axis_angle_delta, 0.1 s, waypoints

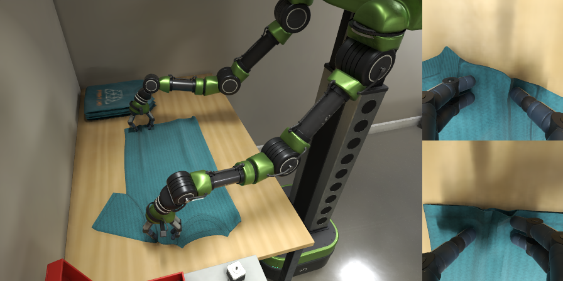R 733 -313 838, 0 0 -100, -99 -14 0, 42, tips 0 -29 145, 12 30 146, -12 30 146. L 728 299 838, 0 0 -100, 99 -14 0, 43, tips 0 31 146, 12 -30 146, -12 -29 146. Base. Camera 742 881 1716, -22 -74 -64, -96 28 1

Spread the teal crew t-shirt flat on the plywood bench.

right position: -0.7 -0.2 -0.4; rotation: 0.32 -0.64 0.70 0.3; gripper: 2.9; thumb: 0.0 0.8 0.0; index: 0.0 -0.6 0.0; middle: 0.0 -0.6 0.0
left position: -0.8 0.1 -0.5; rotation: -0.09 1.00 -0.02 0.3; gripper: 2.9; thumb: 0.0 -0.7 0.0; index: 0.0 0.8 0.0; middle: 0.0 0.8 0.0
base: 0.0 0.0 0.0
